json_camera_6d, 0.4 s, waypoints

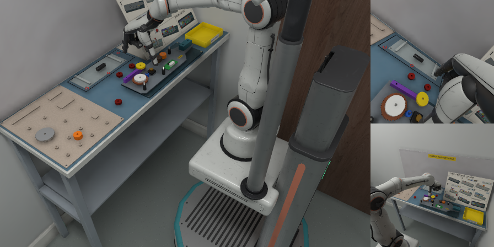R -188 -280 1387, 0 71 71, -82 -40 40, 98, tips 22 -14 175, 23 147 177, 8 63 111, -14 57 94, -30 55 85. Base. Camera 872, 0 -71 -70
{"arm": {"position": [-0.188, -0.280, 1.387], "rotation": [-0.569, 0.581, -0.582, -0.822, -0.400, 0.404], "gripper": 0.098, "thumb": [0.022, -0.014, 0.175], "index": [0.023, 0.147, 0.177], "middle": [0.008, 0.063, 0.111], "ring": [-0.014, 0.057, 0.094], "little": [-0.030, 0.055, 0.085]}, "base": [0.000, 0.000, 0.000]}

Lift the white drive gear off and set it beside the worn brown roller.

{"arm": {"position": [-0.187, -0.279, 1.386], "rotation": [-0.547, 0.591, -0.592, -0.837, -0.385, 0.389], "gripper": 0.090, "thumb": [0.022, -0.004, 0.177], "index": [0.021, 0.137, 0.178], "middle": [0.009, 0.062, 0.105], "ring": [-0.014, 0.057, 0.093], "little": [-0.030, 0.055, 0.085]}, "base": [0.000, 0.000, 0.000]}
